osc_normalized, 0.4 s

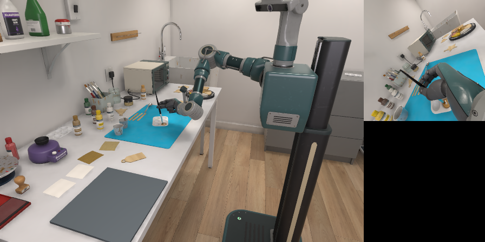R 592 -122 112, 96 8 -25, 8 -100 0, 4, tips 15 38 124, 23 57 125, 6 56 125, -10 43 56, -22 42 51. Base. Camera 146 957 554, 26 -87 -41, -96 -29 1

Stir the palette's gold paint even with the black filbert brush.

[-0.014, -0.040, -0.001, 0.000, 0.000, 0.000, 1.00, 0.000, 0.000, 0.000, 0.000, 0.000, 0.000, 0.000, 0.000, 0.000, 0.000, 0.000, 0.000, 0.000, 0.000, 0.000, 0.000, 0.000, 0.000]
